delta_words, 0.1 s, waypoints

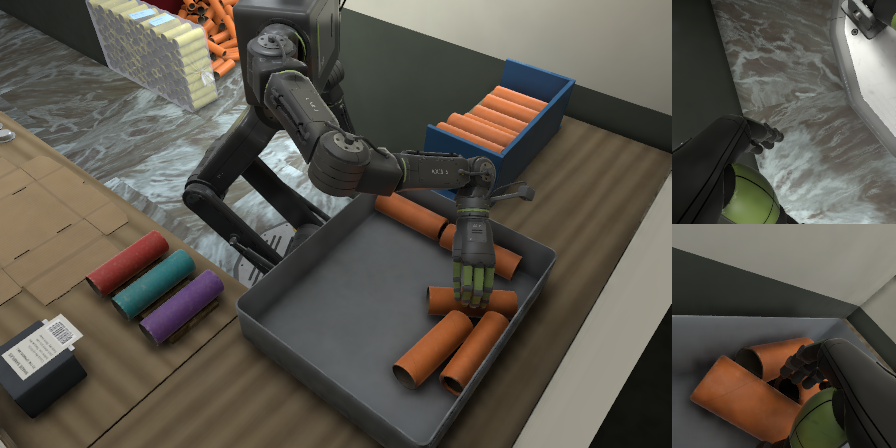R 265 818 628, -1 97 -25, -7 -26 -96, 71, tips 15 4 124, 21 89 125, 4 90 125, -12 90 122, -28 92 108. L -11 1330 1525, -63 72 30, -74 -67 8, 96, tips 15 12 123, 21 -106 124, 4 -106 125, -13 -107 122, -28 -104 102. Base. Camera 1685, -1 71 70, 100 1 0

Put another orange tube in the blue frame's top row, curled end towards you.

R right 3 down 16 near 1 tipaway 1 open 1i500500500m500500500r500500500l500500500 L left 1t500500500 B500500500
